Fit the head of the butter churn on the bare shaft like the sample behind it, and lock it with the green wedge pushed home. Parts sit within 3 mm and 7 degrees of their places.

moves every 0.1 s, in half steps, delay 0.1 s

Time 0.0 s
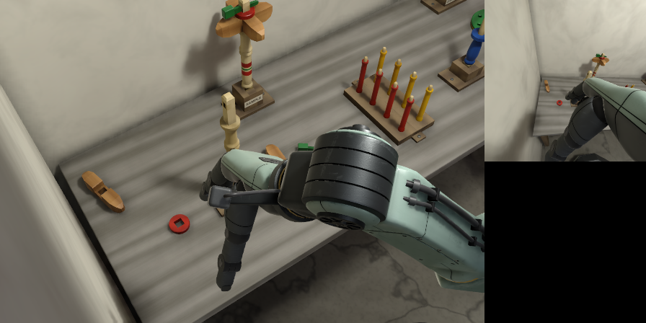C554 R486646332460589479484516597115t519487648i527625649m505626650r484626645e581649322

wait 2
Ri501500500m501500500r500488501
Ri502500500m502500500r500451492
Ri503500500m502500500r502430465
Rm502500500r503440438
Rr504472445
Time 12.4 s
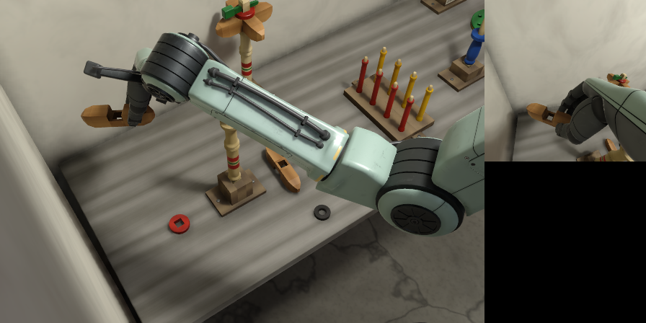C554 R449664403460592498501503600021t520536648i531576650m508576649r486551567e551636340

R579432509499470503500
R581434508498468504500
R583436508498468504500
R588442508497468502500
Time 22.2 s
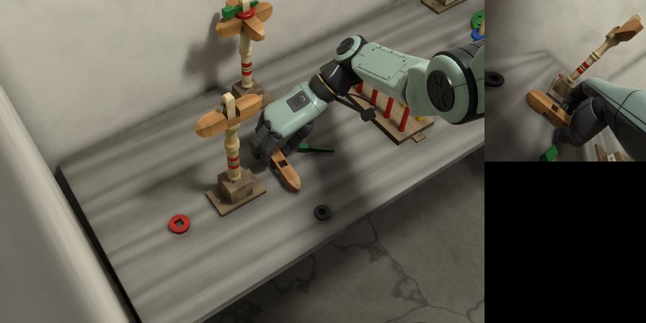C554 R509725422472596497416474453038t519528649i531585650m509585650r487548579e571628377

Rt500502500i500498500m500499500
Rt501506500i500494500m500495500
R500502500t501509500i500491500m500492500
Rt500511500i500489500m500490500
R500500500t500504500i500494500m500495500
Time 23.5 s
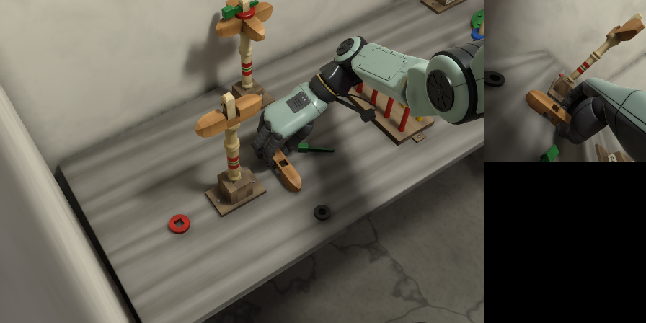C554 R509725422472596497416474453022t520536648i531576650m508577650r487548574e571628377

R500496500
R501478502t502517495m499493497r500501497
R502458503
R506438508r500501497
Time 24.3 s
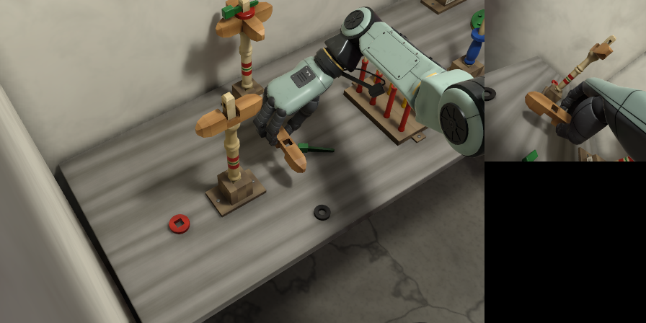C554 R511707425472596497416474452021t519536648i531576650m508576649r487550568e576634367

R508392519
R503390515499498503500
R498390511501498502500
R487392502
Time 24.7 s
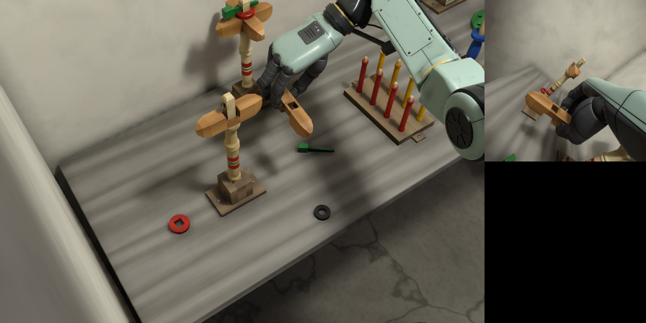C554 R512683428470595498417473452021t519536648i531576650m508576649r487551567e577635367

R474394491502498499500
R464400479503496498500
R452406470503496498500
R444414461503496498500
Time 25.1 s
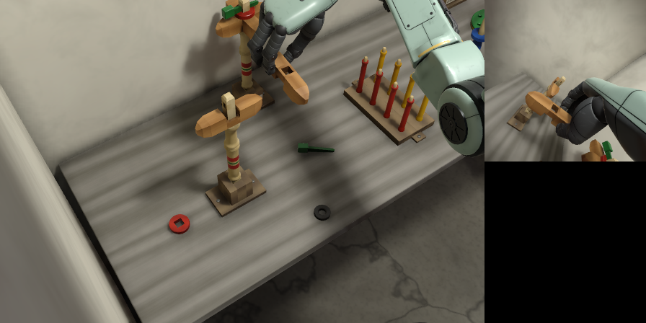C554 R508660427471596500417475450021t519536648i531576650m508576649r487551567e575634368

R438422453503496498500
R432436447501498497500
R431448445497496499500
R438474453496496498500
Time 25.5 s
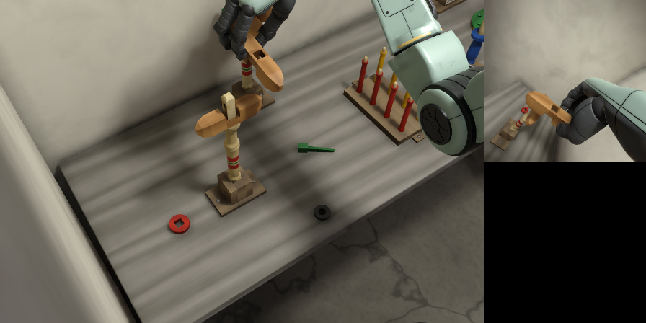C554 R492641415474597502418479447021t519536648i531576650m508576649r487551567e565632368

R453512467494498495500
R470534482494500495500
R488534494
R499524498
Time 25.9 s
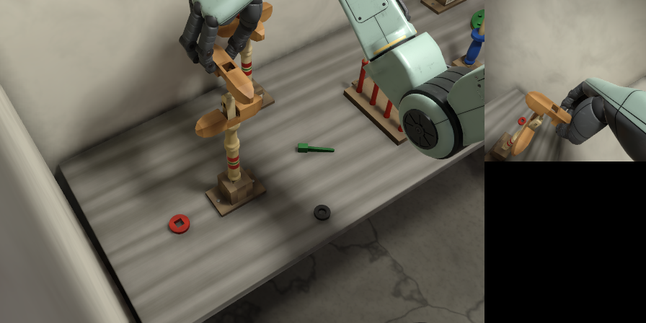C554 R484643408478597499418480447021t519536648i531576650m508576649r487551567e561631366

hold
hold
hold
hold
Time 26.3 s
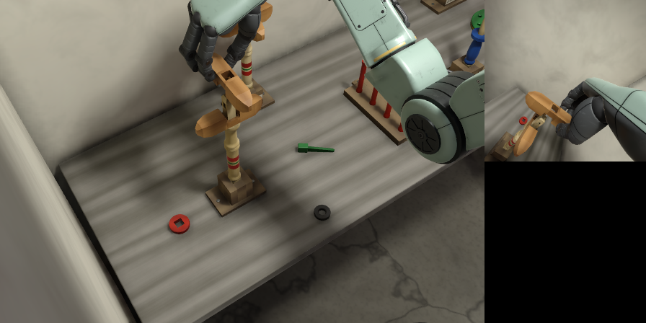C554 R483646408477597498418480447021t519536648i531576650m508576649r487551567e562632365

R500500500
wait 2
R498504501498500497500
R497510502494500495500
R498516501
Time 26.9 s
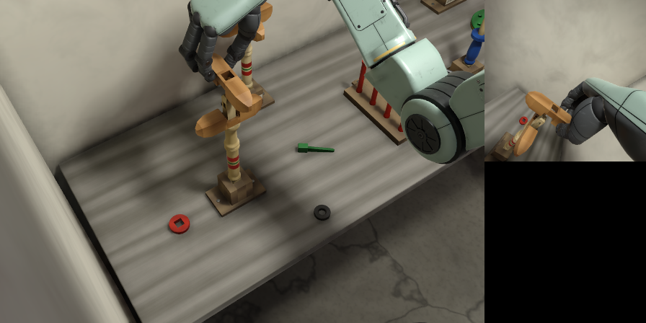C554 R483647408478598498417480447021t519536648i531576650m508576649r487551567e562632365

R500520500498500497500
R502518499
R500516500
R500526500
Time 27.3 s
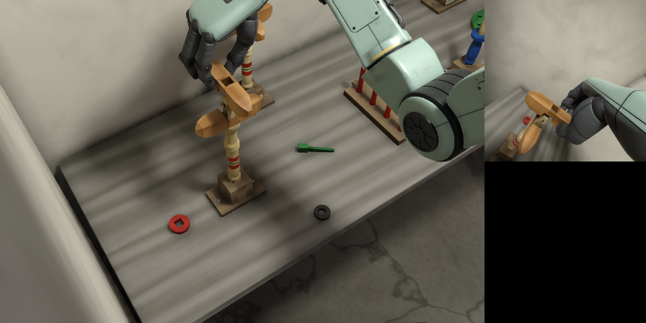C554 R483650408481598495417481448021t519536648i531576650m508576649r487551567e562632366

R500534500
R500538500
R500540500
R502540499
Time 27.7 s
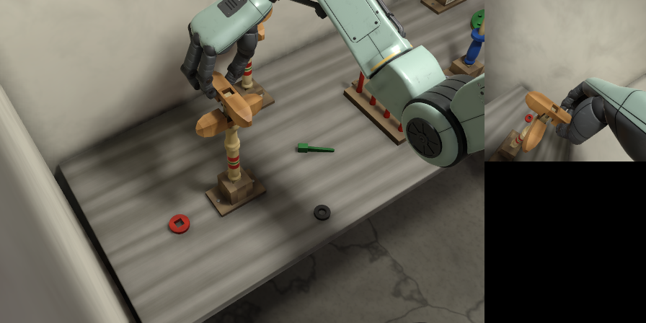C554 R483657408481598495417481448021t519536648i531576650m508576649r487551567e563633364

R500536500
R500526500
R500518500
R500510500
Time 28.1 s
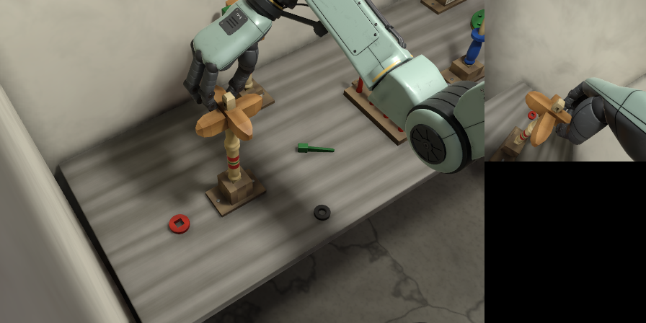C554 R483666408481598495417481448021t519536648i531576650m508576649r487551567e564634362

hold
hold
Rt501513497i499493498m500495498
Rt500504499i500498499m500498499
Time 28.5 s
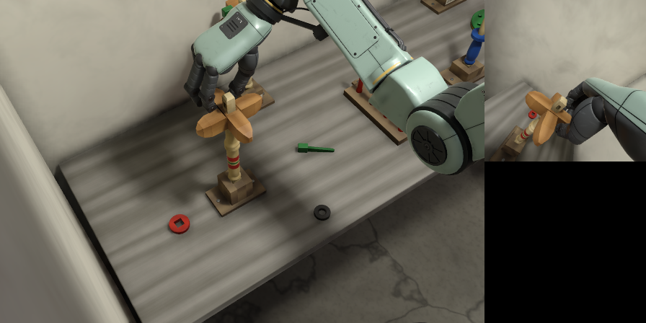C554 R483667408481598495417481448021t519536648i531576650m508576649r487551567e564634362

Rt500499500i500501500m500501500
hold
Ri500501500m500501500
Rt500499500i500501500m500501500
Rt500497500i500503500m500503500
Rt500495500i500506500m500505500r500499504
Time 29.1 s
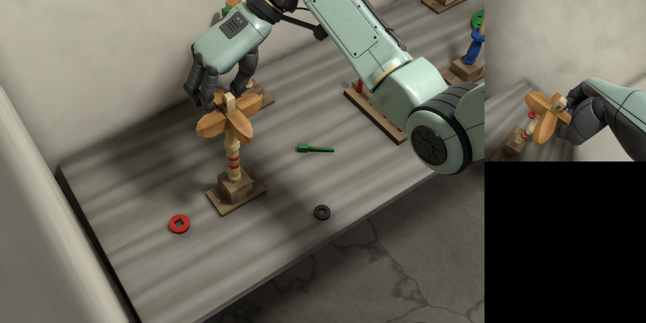C554 R483667408481598495417481448026t519534648i531578650m508578650r487551567e564634362

Ri500505500r500498506
Rr500499506
Rr500499507
Rr500499506
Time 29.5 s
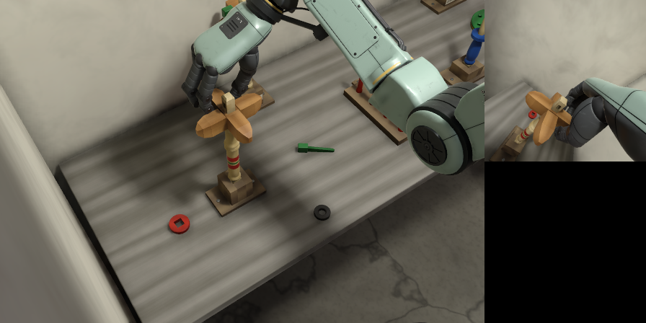C554 R483667408481598495417481448035t519529648i531583650m508583650r487550572e564634362

Rr500499505
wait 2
Rr500500501
R500498500
R500490500
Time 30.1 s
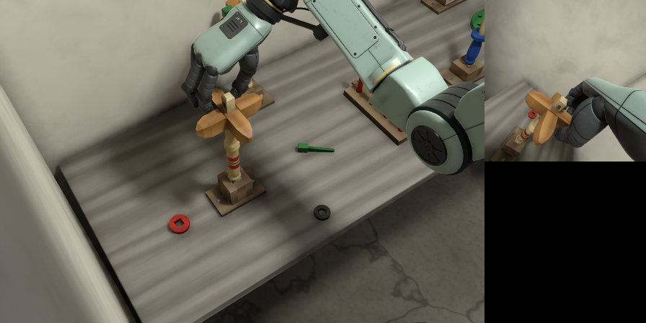C554 R483667408481598495417481448036t519529648i531583650m508583650r487548579e564634362

R500480500
R500478500
R500480500
R500488500
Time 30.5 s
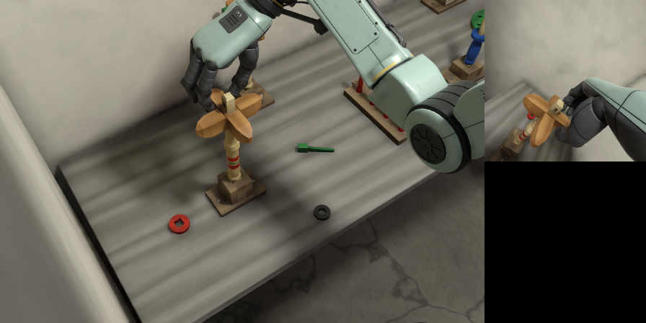C554 R483663408481598495417481448036t519529648i531583650m508583650r487548580e563633363

hold
hold
hold
Rt500496502i499506502m500496498
Rt500483503i496519503m499480484
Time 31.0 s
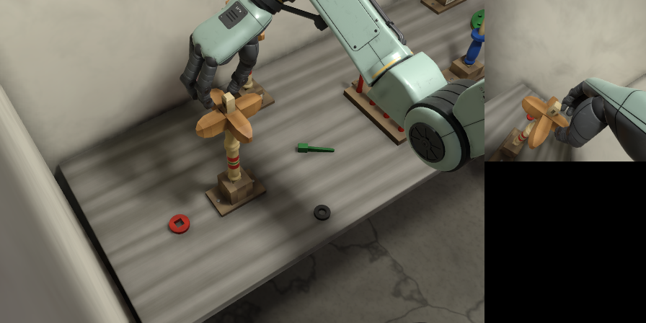C554 R483662408481598495417481448036t519529648i531584650m508583650r487548580e563633363

Rt501473502i495532501m499473464
R500498500t501465498i494533497m500476452
Rt501474496i493522495m501491463
Ri494510497m501499479
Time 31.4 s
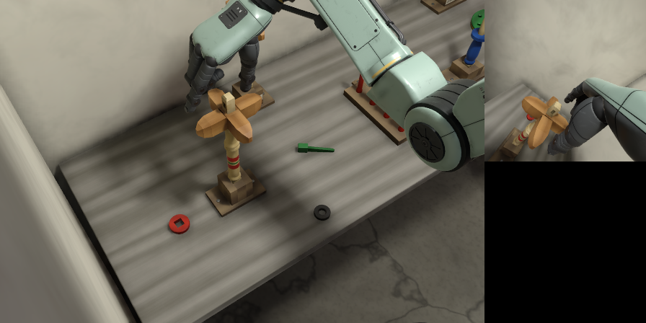C554 R483661408481598495417481448076t520492649i523622650m507553600r487548580e563633363

Rm501499490
Rm500499495
hold
hold
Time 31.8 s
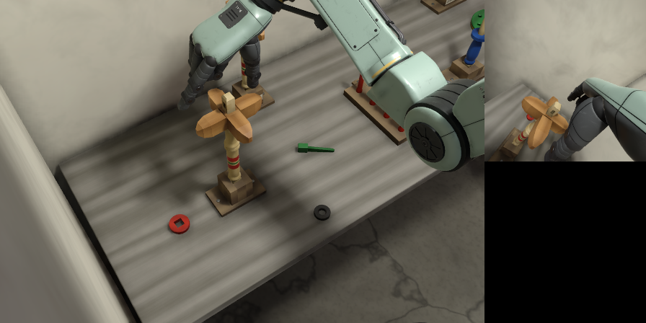C554 R483661408481598495417481448083t520487647i520625648m508553590r487548580e563633363

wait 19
R498480501500502500500t500508502i500491502
R496460505501508502500t500512501i500488501
R491440504501520502500t500514501i500486501
R488432496501530502500t500511500i500489500
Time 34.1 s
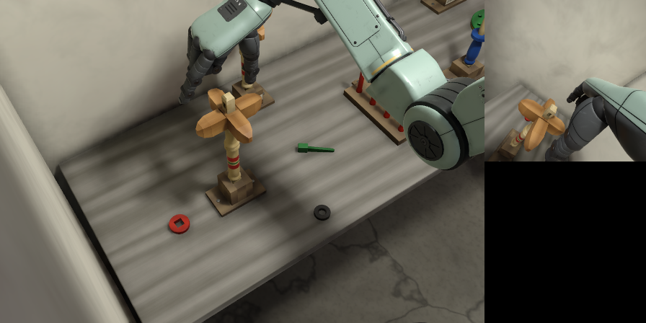C554 R483657409480598496416481450072t520494649i520617650m508553590r487548580e563633363

R485436481501534502500t499510500i499490500
R485448467501534502500t500509499i500489496
R484464455501536502500t500510494i500489490
R483476446499536503500t501511486i502490485
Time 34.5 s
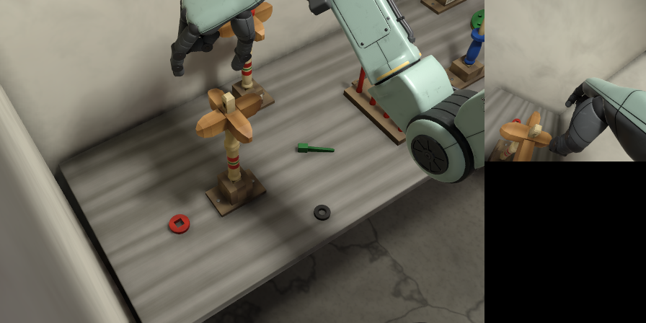C554 R479643406479598502406481472051t519508649i519602649m508553590r487548580e564635358

R485490443498536504500t502510483i501497491
R485500443496536505500t501505489i501497492
R485510443495534503500t500504492i501497494
R486518444493534505500t500501498i501498497
